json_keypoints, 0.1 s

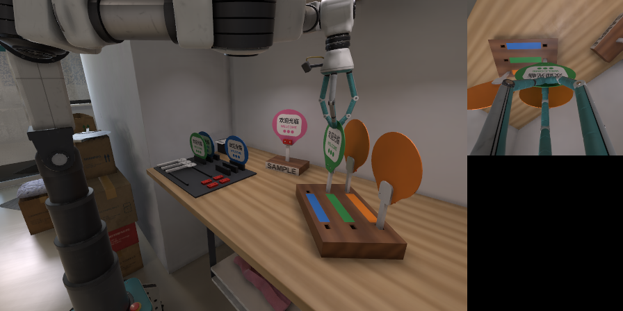R 645 -499 1087, 6 -5 -100, 97 24 5, 0, tips 0 -4 199, 4 2 199, -6 4 200. Base. Camera 5 -786 1209, 61 73 -31, 76 -65 -4
{"arm": {"points": [637.5, -492.6, 1206.9, 635.2, -501.0, 1086.8, 654.5, -496.1, 1087.7], "thumb": [0.0, -4.4, 198.7], "index": [4.4, 2.5, 198.8], "middle": [-6.1, 3.9, 199.5]}, "base": [0.0, 0.0, 0.000]}

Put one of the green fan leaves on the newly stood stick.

{"arm": {"points": [642.1, -493.2, 1208.1, 634.6, -503.0, 1087.8, 664.3, -495.5, 1089.2], "thumb": [0.0, 8.0, 193.9], "index": [-11.4, -6.6, 191.7], "middle": [11.5, -6.3, 191.6]}}
